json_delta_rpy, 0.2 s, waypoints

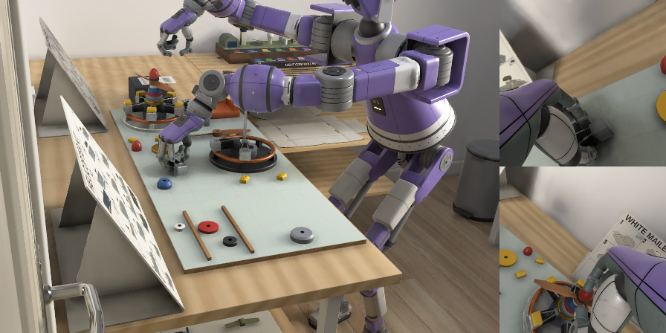R 520 -372 214, 0 1 -100, 98 -18 0, 12, tips 17 28 107, 18 66 108, 7 44 74, -10 40 66. L 699 -86 31, 0 -1 -100, -100 5 0, 23, tips 15 -25 125, 24 -63 126, 6 -64 125, -10 -40 66. Base. Camera 1420 1081 675, -58 -70 -43, -79 62 6

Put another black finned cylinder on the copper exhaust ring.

{"right": {"position": {"x": -0.1, "y": -0.2, "z": 0.0}, "thumb": {"thumb_x": 0.0, "thumb_y": 0.0, "thumb_z": -0.1}, "index": {"index_x": 0.0, "index_y": -0.1, "index_z": 0.0}, "middle": {"middle_x": 0.0, "middle_y": -0.1, "middle_z": -0.5}, "ring": {"ring_x": 0.0, "ring_y": 0.0, "ring_z": 0.1}}, "left": {"position": {"x": 0.1, "y": 0.5, "z": 4.0}, "grip": 0.05, "thumb": {"thumb_x": 3.9, "thumb_y": -35.5, "thumb_z": -14.5}, "index": {"index_x": -3.0, "index_y": 17.4, "index_z": -6.5}, "middle": {"middle_x": -1.0, "middle_y": 13.6, "middle_z": -6.9}, "ring": {"ring_x": 0.0, "ring_y": 0.0, "ring_z": -2.5}}, "base": {"forward": -0.1, "left": 0.2, "turn_left": 0.0}}
